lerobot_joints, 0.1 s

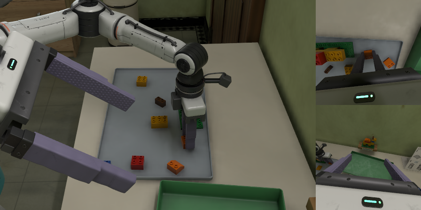R joints 135 35 -83 116 -92 87 -106, 458 -74 439, 78 14 -61, 17 -98 0, 128. L joints 82 52 -87 82 85 -85 46, 523 346 23, 0 0 -100, 28 -96 0, 30. Torso joints 295. Base. Camera 551 -408 774, -11 76 -64, 99 12 -3
{"right_j1.pos": 135.4, "right_j2.pos": 34.7, "right_j3.pos": -83.4, "right_j4.pos": 116.0, "right_j5.pos": -92.1, "right_j6.pos": 87.2, "right_j7.pos": -105.5, "right_grip.pos": 100, "left_j1.pos": 81.5, "left_j2.pos": 52.4, "left_j3.pos": -87.5, "left_j4.pos": 81.7, "left_j5.pos": 85.4, "left_j6.pos": -85.1, "left_j7.pos": 45.9, "left_grip.pos": 24, "t1.pos": 294.5, "forward.pos": 0.0, "left.pos": 0.0, "turn_left.pos": 0.0}

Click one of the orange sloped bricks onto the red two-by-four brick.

{"right_j1.pos": 135.4, "right_j2.pos": 34.7, "right_j3.pos": -83.3, "right_j4.pos": 116.0, "right_j5.pos": -92.1, "right_j6.pos": 87.3, "right_j7.pos": -105.5, "right_grip.pos": 100, "left_j1.pos": 82.5, "left_j2.pos": 52.7, "left_j3.pos": -86.9, "left_j4.pos": 82.2, "left_j5.pos": 85.8, "left_j6.pos": -86.6, "left_j7.pos": 45.5, "left_grip.pos": 17, "t1.pos": 294.6, "forward.pos": -0.1, "left.pos": 0.0, "turn_left.pos": 0.0}
